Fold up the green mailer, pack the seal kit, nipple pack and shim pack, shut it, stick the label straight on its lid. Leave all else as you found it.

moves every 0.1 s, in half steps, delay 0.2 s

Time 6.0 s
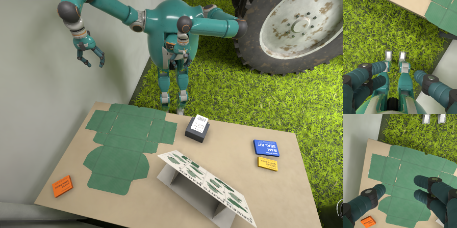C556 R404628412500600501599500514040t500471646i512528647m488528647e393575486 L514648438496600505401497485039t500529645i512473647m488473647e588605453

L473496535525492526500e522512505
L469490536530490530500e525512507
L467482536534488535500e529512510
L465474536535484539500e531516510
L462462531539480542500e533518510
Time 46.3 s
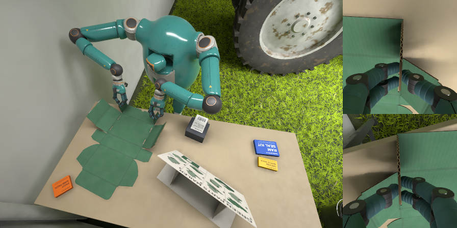C556 R415709410492592462593494464000t500492645i512507646m488507646e363625473 L474707384479592468591507459000t500508645i512494646m488494646e549646361

R492496485523500491500 L496498483522500489500
R486494470545500482500 L490494468543500480500
R485492458549500478500 L485494458549500478500
R485498460549500478500 L485502460549500478500
R485504462547500480500 L485506462547500480500
R485508462541500483500 L483514463541500483500
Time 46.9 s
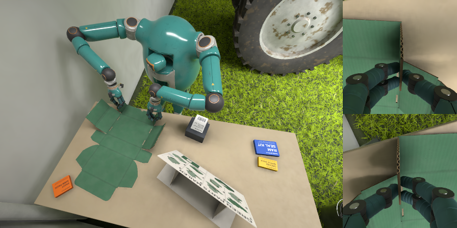C556 R412708405504600491592493462000t500492645i512507646m488506646e367620462 L472706378492600496592506461000t500508645i512493646m488494646e548641359

R485518462526500489500 L485524462526498489500
R483528459511500495500 L485534460511498493500
R483540463 L487544462503500496500
R484548468 L488552466
R485552474 L492556471
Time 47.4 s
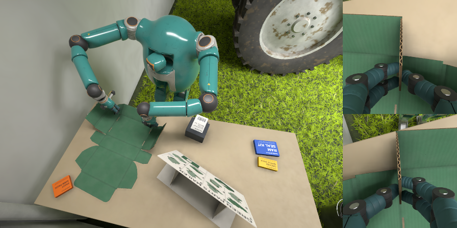C556 R409710395515598516591493460000t500493644i512507646m488507646e373625450 L468708369501598522593508463000t500508644i512493646m488494646e542642360

R489548480500500502500 L495552479
R496530501500498502500 L502534502498498500500
R503514521500496502500 L511516526
R506506531498496502500 L517508541496496499500t500484492i500515493m500515492
R508506533498494502500 L517508543496496499500
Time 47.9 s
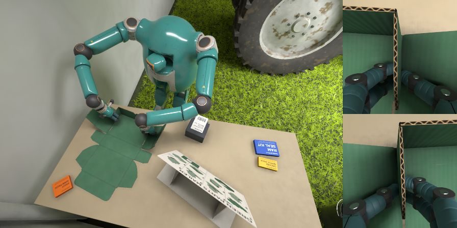C556 R406720390515597517592493461000t500493644i512507646m488507646e376632445 L465719364501597523593508464000t500507644i512493646m488493647e538648362

R506506533500494502500e488490517 L515508542498496500500e516502498
R506506533 L515508540500496498500e514500498
R508506533500496500500 L515506540500496498500
R508506533500494500500 L517506543498494500500
R508506533500494502500 L517506543498494500500
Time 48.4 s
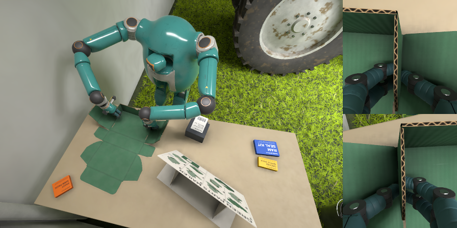C556 R409720397514598517593493464000t500493644i512507646m488507646e373630450 L469719374500597523594507468000t500507644i512493646m488494646e543648362

R508506533500494502500 L515506540498496500500
R508506533t500516492m500485493 L513506540498496500500
R506506531500496500500 L513506538
R503506523 L510506528500498498500
hold
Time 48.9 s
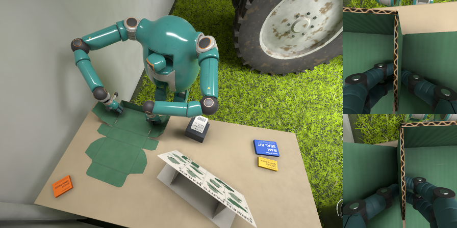C556 R411720404513598518595493468000t500493644i512507646m488507646e371629453 L472719383499598522596508472000t500507644i512493646m488494646e546649362

hold
L504506503498500500500
hold
R499506506496498503500t500512495i500489496m500489495 L504504503496500499500t500488494i500511495m500512494
R501500510481498508500t500504498i500496498m500496498 L503498506479500505500t500496498i500504498m500504498
